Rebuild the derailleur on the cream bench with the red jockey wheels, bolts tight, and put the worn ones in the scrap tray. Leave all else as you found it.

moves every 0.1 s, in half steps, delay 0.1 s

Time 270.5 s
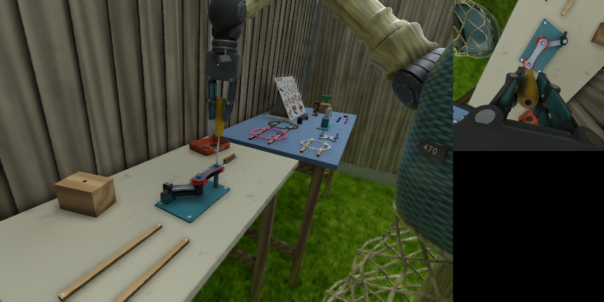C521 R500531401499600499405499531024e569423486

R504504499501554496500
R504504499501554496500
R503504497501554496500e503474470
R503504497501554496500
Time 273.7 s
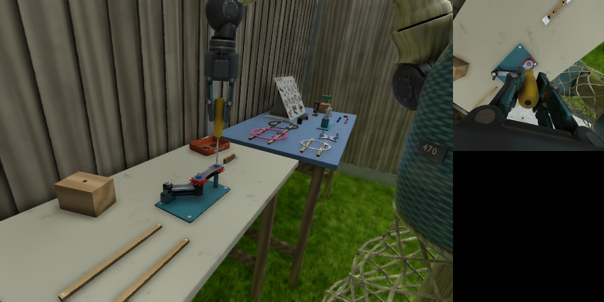C521 R498532400499600500600501493024e579388422

R499506498499530498500
hold
hold
hold
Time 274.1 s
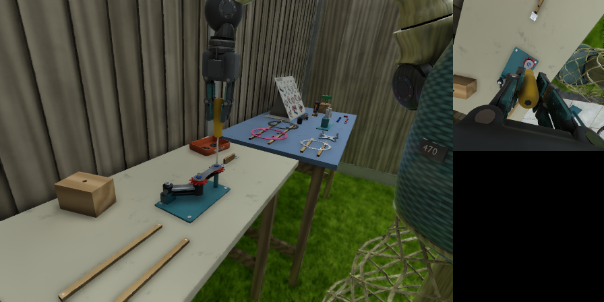C521 R498532400500600501595500470024e579388415

R499498498
R499492498
R501492498498486501500e506498527
R502496499498464501500e504502547
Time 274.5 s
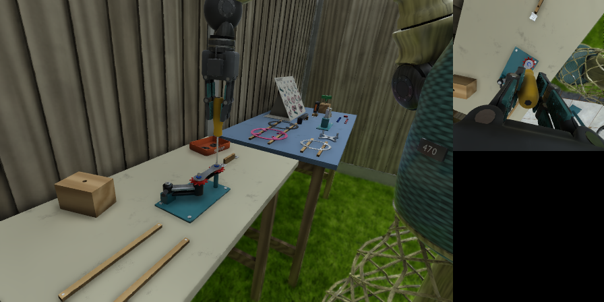C521 R498531400500600500595500470024e580387415

R501498502500434500500
R498502501500408500500e494518590
R500502500500396500500
R499502502500394500500e488530604
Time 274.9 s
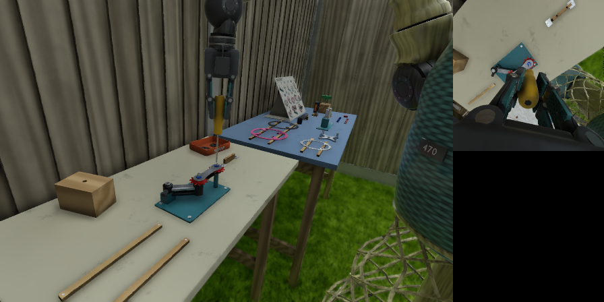C521 R498530399500600500599500517024e579389429

R500500500500396500500
R499502498500394500500e486542598
R499502498500394500500
R500502500499394498500e484550591
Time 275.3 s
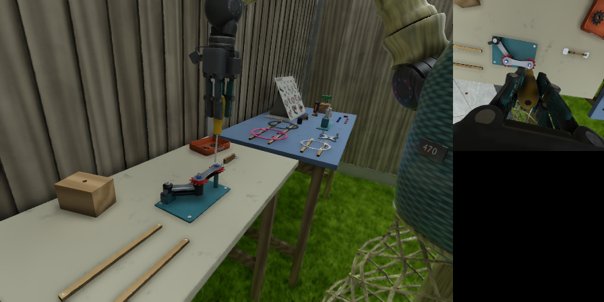C521 R498530399500600500555500584024e576397451

R500502500499394498500
R500502500498396501500e486556579
R500502500498394501500
R500502500500394500500e486556563
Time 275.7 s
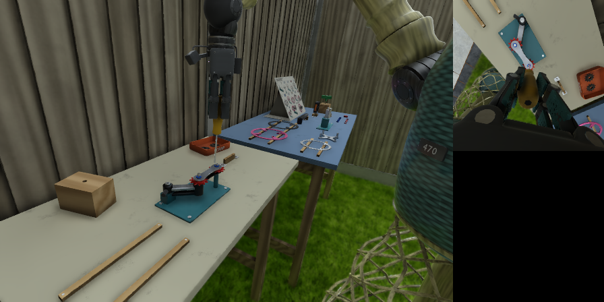C521 R498530400500600500476500597024e572409469

R500502500500394500500
R500502500500394500500e487554552
R500502500500394500500
R500502500500394500500e486550542
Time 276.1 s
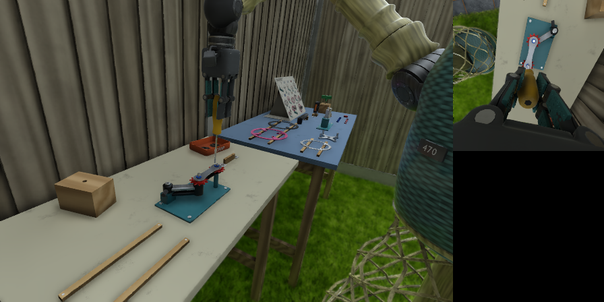C521 R498530400500600500413500549024e569421482

R499502498500394500500
R499504498500394500500e489546533
R502502499500394500500
R502502499500392500500e490544528
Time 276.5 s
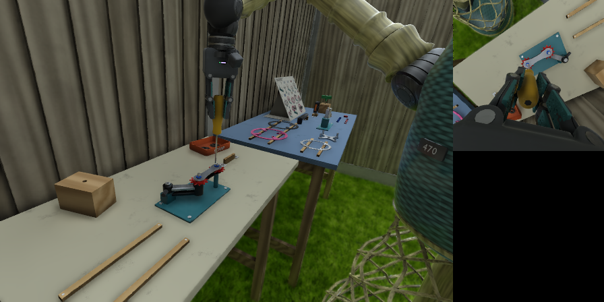C521 R498530400500600500405500470024e565432490

R500502500500394500500
R500502500499394498500
R499502498499400498500e491534519
R499504498500408500500
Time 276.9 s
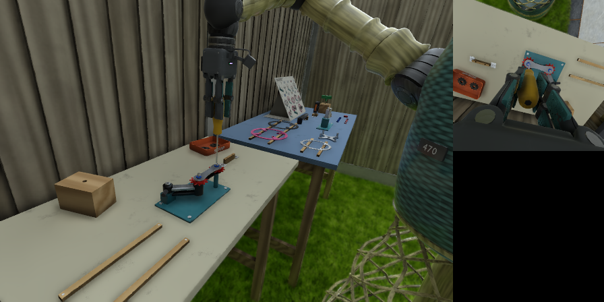C521 R498530400500600500457500410024e563440496

R500504500500424500500
R502504499500440500500e497520511
R501504498500458500500
R499504498500472500500
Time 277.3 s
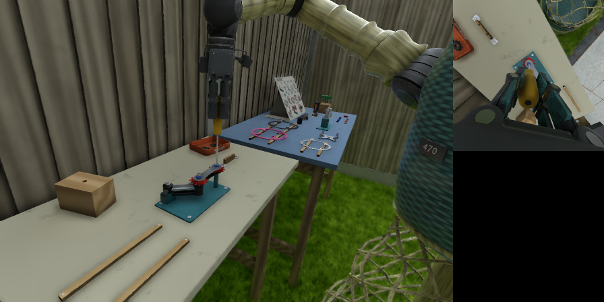C521 R498530400500600500515500401024e562446498

R499508498500486500500
R502510499
R502508499
hold
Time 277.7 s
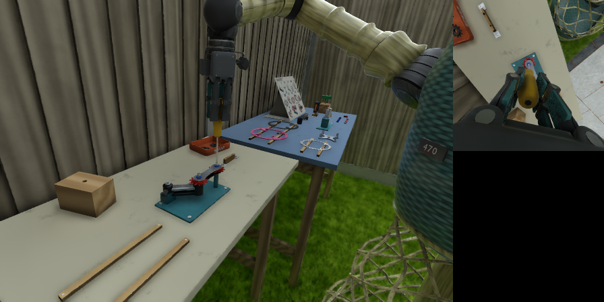C521 R498532400500600500528500404024e561447499

hold
R500504500500514500500
R501504502500532500500
R501504502500542500500e503492497
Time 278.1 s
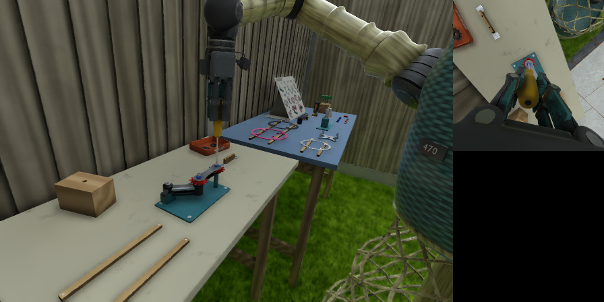C521 R498532400500600500520500402024e561447499

R501504502500546500500
R501504502500550500500
R501506502502552499500
R500504500502550499500e503486491
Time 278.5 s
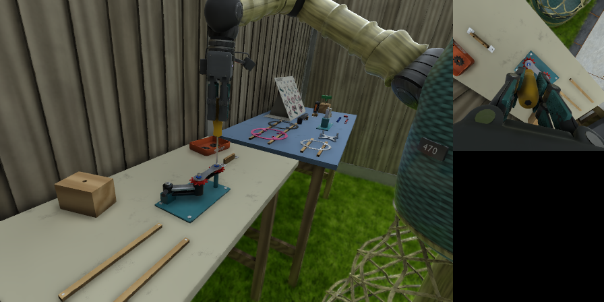C521 R498532401500600499484499401024e562445498

R501504502502550499500
R502504501500550500500
R502504501500550500500
R502504501502550499500e502484491
